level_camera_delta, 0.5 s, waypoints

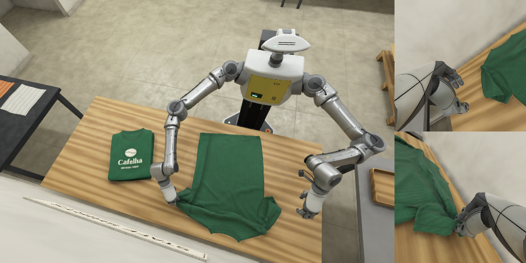R -190 1167 168, 5 99 -12, 39 -13 -91, 0, tips 17 41 135, 26 55 136, 3 53 135, -11 50 131. L 436 1018 119, 2 100 9, 27 -9 96, 45, tips 14 -20 134, 25 -81 135, 6 -82 135, -12 -82 131. Base. Camera 1220, -5 89 46, 100 6 0

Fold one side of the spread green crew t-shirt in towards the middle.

R461501488482511494500t507544475i492474487m503489494r500501501 L500500500500500500499t500500500m500499499 B500500500
